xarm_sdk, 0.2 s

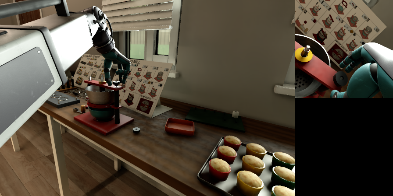R 674 272 203, 0 1 -100, 100 -5 0, 49, tips 15 16 122, 24 80 123, 6 79 123, -9 31 78, -18 32 70. Base. Camera 226 -151 331, 81 50 -30, 53 -85 4
arm.set_servo_cartesian([673.8, 271.5, 202.8, 179.9, -0.3, 86.9])
arm.set_gripper_position(444)
arm.move_thumb(15.2, 16.0, 121.8)
arm.move_index(24.1, 79.9, 123.0)
arm.move_middle(5.8, 79.2, 123.0)
arm.move_ring(-8.5, 31.4, 78.2)
arm.move_little(-18.2, 32.1, 69.9)
base.move(0.0, 0.0, 0.0)

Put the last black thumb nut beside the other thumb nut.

arm.set_servo_cartesian([673.7, 271.7, 202.9, 179.8, -0.3, 87.0])
arm.set_gripper_position(433)
arm.move_thumb(15.3, 16.4, 121.9)
arm.move_index(23.2, 79.1, 123.1)
arm.move_middle(5.8, 77.2, 123.0)
arm.move_ring(-8.7, 31.4, 77.4)
arm.move_little(-17.8, 32.6, 69.9)
